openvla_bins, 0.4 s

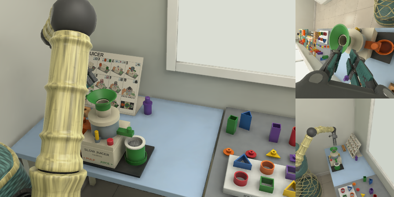R -237 -68 1257, 61 79 9, -63 41 66, 23. Base. Camera 926, -1 -85 -53

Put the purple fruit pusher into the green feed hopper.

177 116 182 147 112 155 77 128 128 128
